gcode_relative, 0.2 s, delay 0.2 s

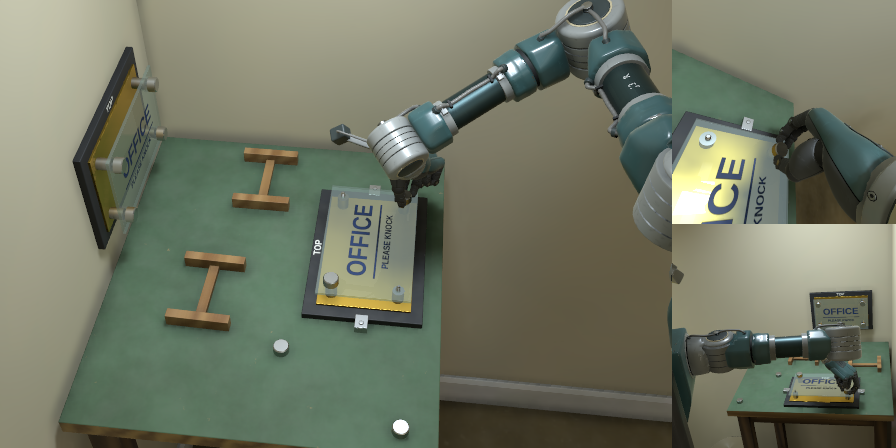R 261 -564 907, 0 1 -100, -60 -80 -1, 16, tips 14 32 123, 24 64 124, 6 63 124, -10 42 56, -22 41 51. Base. Camera 597 399 1919, -15 -67 -73, -98 21 1

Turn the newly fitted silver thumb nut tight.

G91 G1 X0.9 Y0.7 Z-0.2 A0.0 B0.0 C-8.6 S1.5
